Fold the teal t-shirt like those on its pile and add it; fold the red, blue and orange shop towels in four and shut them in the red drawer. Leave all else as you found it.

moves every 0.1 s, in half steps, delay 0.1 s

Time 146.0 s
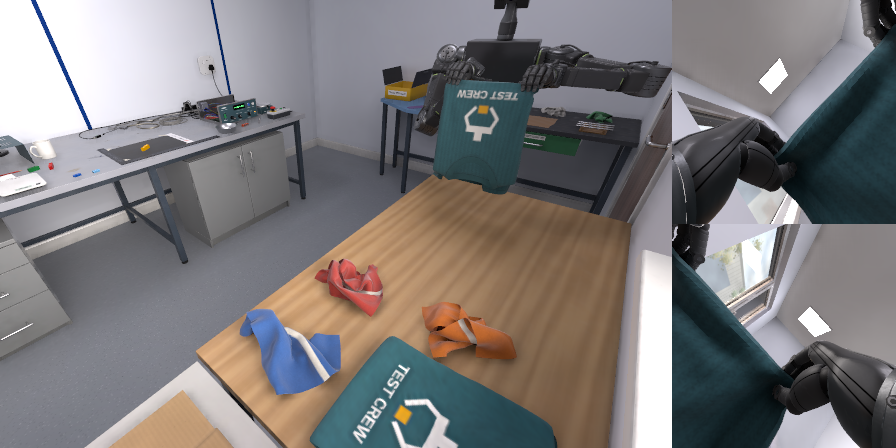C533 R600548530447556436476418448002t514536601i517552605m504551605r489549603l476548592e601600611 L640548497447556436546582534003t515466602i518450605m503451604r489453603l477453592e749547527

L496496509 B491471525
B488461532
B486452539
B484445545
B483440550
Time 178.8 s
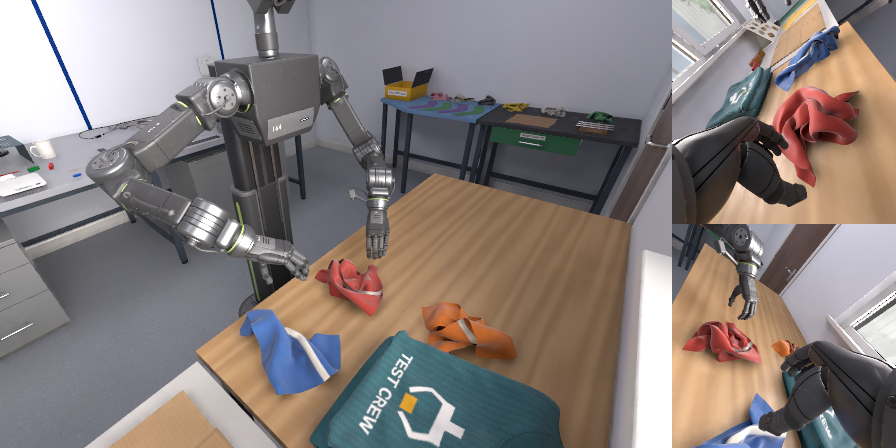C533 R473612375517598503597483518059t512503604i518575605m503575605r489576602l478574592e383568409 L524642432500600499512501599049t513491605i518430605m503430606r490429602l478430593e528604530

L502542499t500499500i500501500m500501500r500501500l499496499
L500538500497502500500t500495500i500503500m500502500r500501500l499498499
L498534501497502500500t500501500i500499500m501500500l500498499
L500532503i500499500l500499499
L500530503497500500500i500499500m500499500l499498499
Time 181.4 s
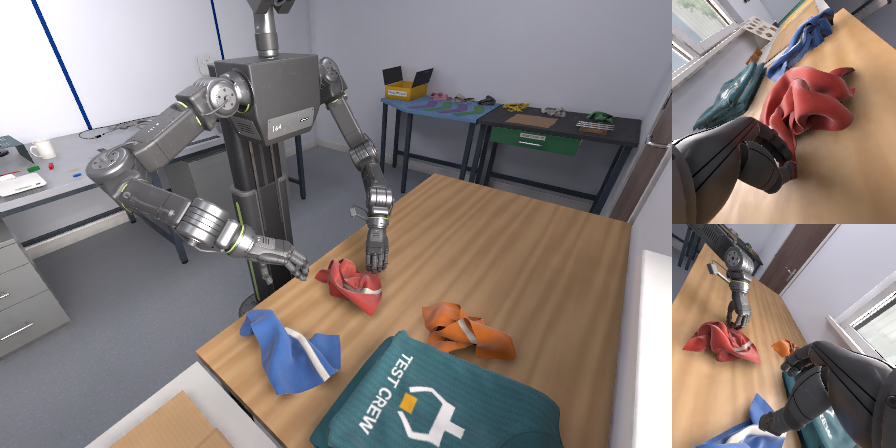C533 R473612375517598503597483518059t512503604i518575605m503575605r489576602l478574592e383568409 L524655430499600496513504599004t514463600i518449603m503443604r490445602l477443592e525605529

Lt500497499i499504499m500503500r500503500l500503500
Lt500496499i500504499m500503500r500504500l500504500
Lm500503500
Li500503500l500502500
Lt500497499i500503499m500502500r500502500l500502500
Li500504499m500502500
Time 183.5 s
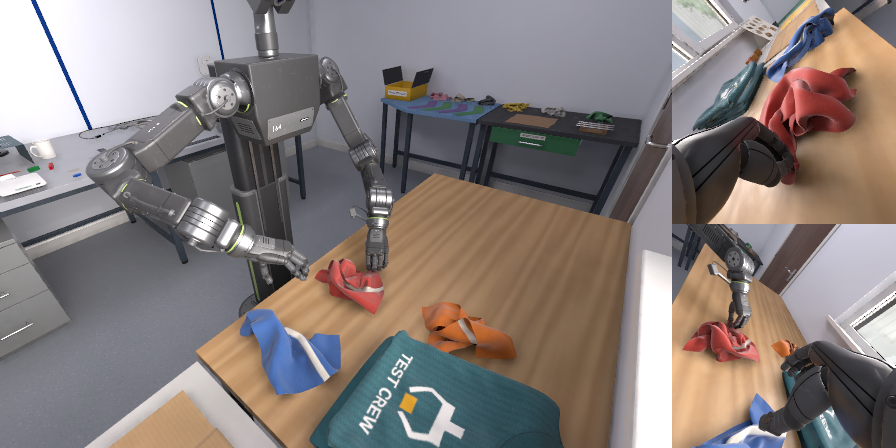C533 R473612375517598503597483518059t512503604i518575605m503575605r489576602l478574592e383568409 L524655430499600496513504599000t513459600i518453604m503452604r490455602l477453592e524605528

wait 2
Lt502493498
L500496503
L498486501t502493497m500501500l500501500
L499478498t502493497i499508498m500502500r500501500
L497470497i499508497
L497468497t502493497r500501500l500501500
L497468497i499509496m500502499r500501500
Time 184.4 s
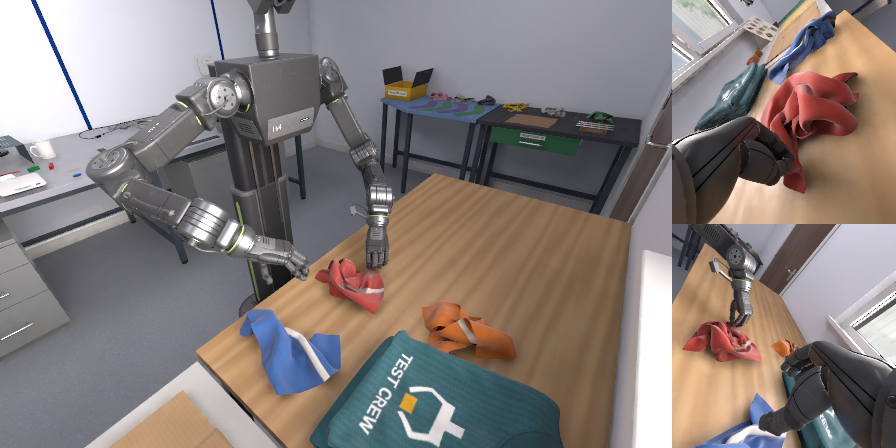C533 R473612375517598503597483518059t512503604i518575605m503575605r489576602l478574592e383568409 L524652429499600497513504599000t513458601i518453605m503453604r490456602l476454592e525605528

L499468496t500505503i500504500m500503501r500505500l500506500
L499468496r500502500l500504500
L499474496i500505500m500503501l501500500
Lt501500500i500503499m500501500
L498492501t501497499i500504498m500501499
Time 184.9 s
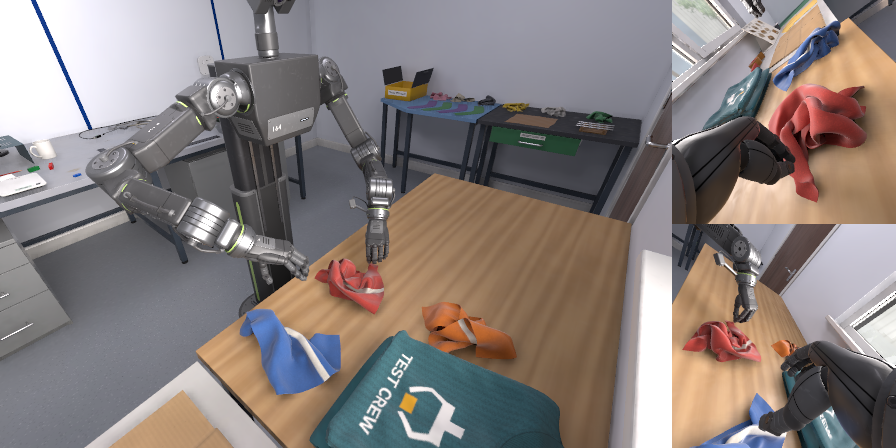C533 R473612375517598503597483518059t512503604i518575605m503575605r489576602l478574592e383568409 L524646428499600497513504599000t512463604i518455606m503456605r490459602l477458592e526604527

hold
hold
Li499503499
L500498503500494500500r500499500
L501498504500480500500t501501500i500501499m500499500r500497500l500498500
L501498504500468500500t500507501i500497500m500495501r500493500l499494500
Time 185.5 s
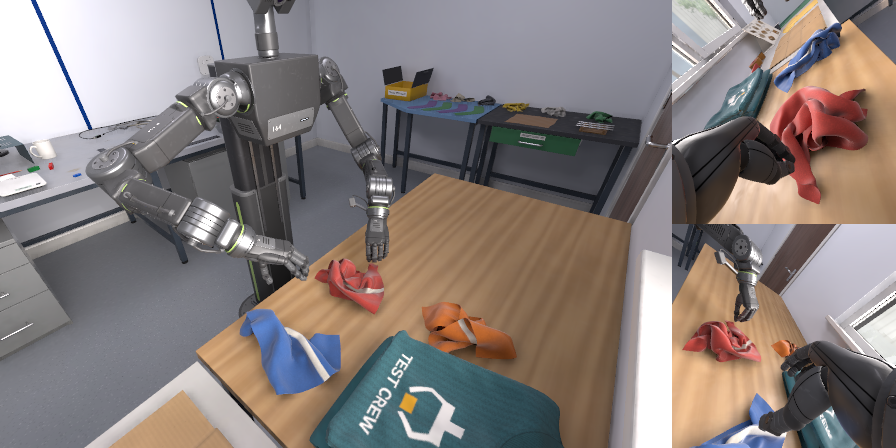C533 R473612375517598503597483518059t512503604i518575605m503575605r489576602l478574592e383568409 L523645428499600497511504599000t512463604i518455605m503456605r490458602l477456592e526604527

L501498504500460500500t500510501i500494500m500493501r500493500l498491500
L501496504500456500500t500507501i500496500m500495500l500495499
L501496504500456500500t500507500i500494500m500494500r500494500l500494500
L500496506503456500500t500504500i500497500m500497500l501497500
L502498506503456500500t500506500i500494500m500495500r500494500l501494500
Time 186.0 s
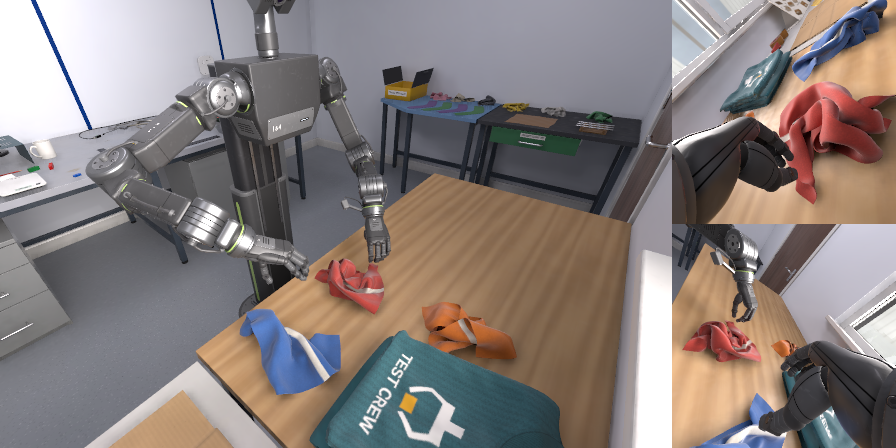C533 R473612375517598503597483518059t512503604i518575605m503575605r489576602l478574592e383568409 L524644428500600497482503598012t512473604i518448605m503448605r490448602l476446592e519608527

L501498504502458499500t500503500i500497500e474508491
L501498504500458500500t500505500i500494500m500495500r500495500l500494500
L500496506500458500500i500497500l500497500
L500496506500456500500t501506500i500495500m500495500r500495500l500495500
L500496506502456499500l500497500e472502482
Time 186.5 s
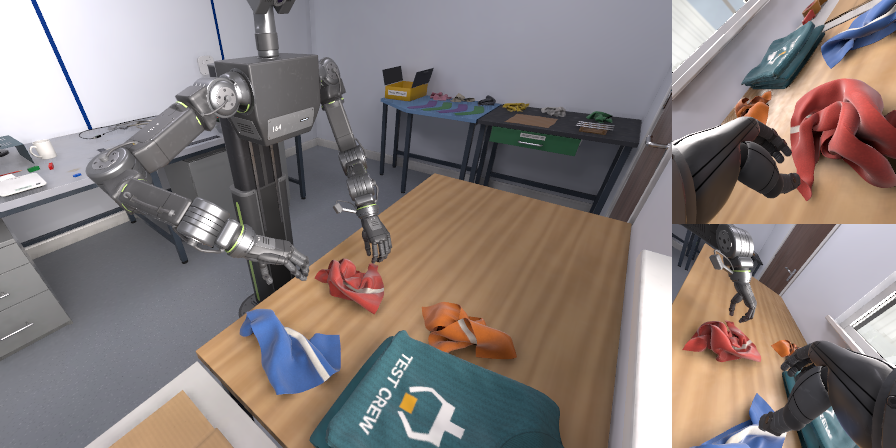C533 R473612375517598503597483518059t512503604i518575605m503575605r489576602l478574592e383568409 L524644429500600498455502589024t512479604i518442605m503442605r490442602l477440592e513609526

L501498504503456500500t500506500i500495500m500495500r500495500l500495500e486496480
L501498504503458500500t500503500e499492477
L501498504502458499500t500505500i500495500m501495500r500495500l500495500e503490476
L501496504502458499500e481496474
L501496504502462499500t500506500i500495500m500495500r500495500l500495500e450502474
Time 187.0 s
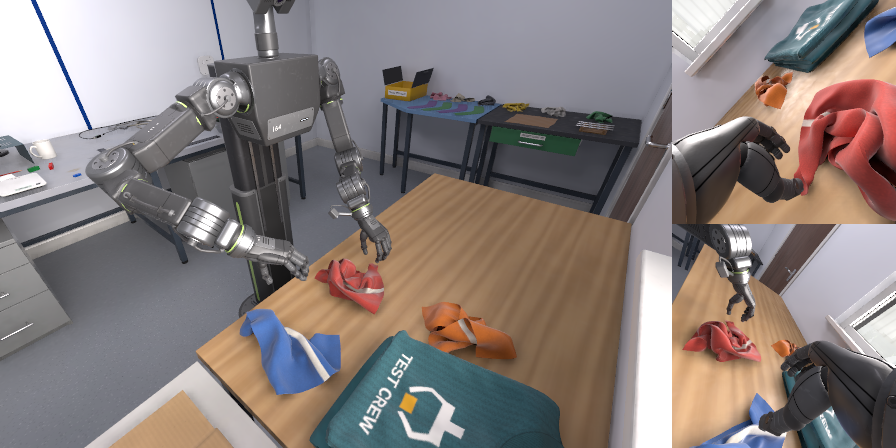C533 R473612375517598503597483518059t512503604i518575605m503575605r489576602l478574592e383568409 L524644430500600499427501568039t513486604i518435605m503435605r490434602l477432592e510609521

L501496504500474500500t500504500i500496500
L498500504500486500500
hold
hold
hold
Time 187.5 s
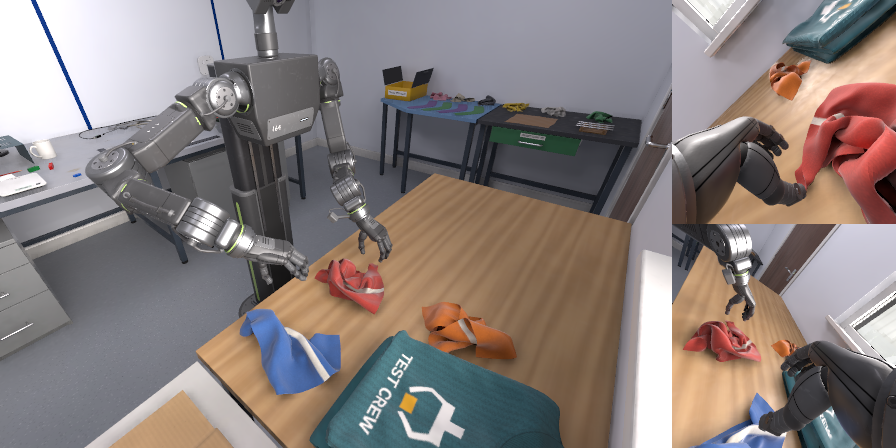C533 R473612375517598503597483518059t512503604i518575605m503575605r489576602l478574592e383568409 L524644430500600500417500556047t513491604i518431605m503431605r490430602l477428592e504610519

L500498503
L500500503
L500514503500502500500
L503530503500504500500t500499500i500501500r500501500l500501500e517498504
L503538503500506500500e529494504
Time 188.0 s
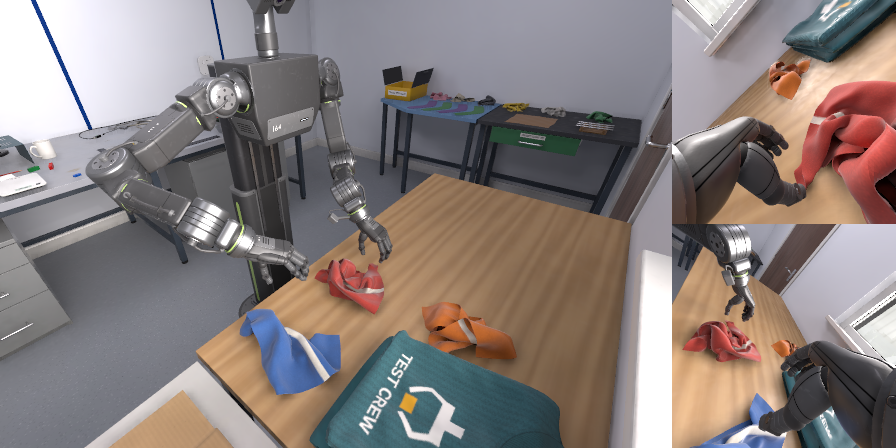C533 R473612375517598503597483518059t512503604i518575605m503575605r489576602l478574592e383568409 L524645430500600500418500557048t512491604i518431605m503431605r490430602l477428592e504610519

L503538503e538492505
L500534503500504500500e531492503
L501532504e523494499
L500526503e517494499
L500520503e514494498
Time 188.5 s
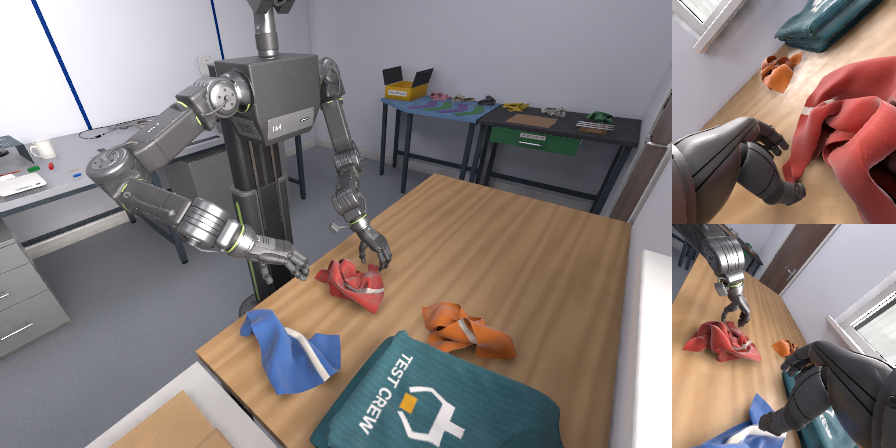C533 R473612375517598503597483518059t512503604i518575605m503575605r489576602l478574592e383568409 L525653430501600500419501559046t513490604i518431605m503431605r490431602l477429592e510608520

L500512503
hold
hold
Lm500501500
Lt500498500i500501500r500504500l500504500
Lt501491499i500505500m500502500r500506500l500506500
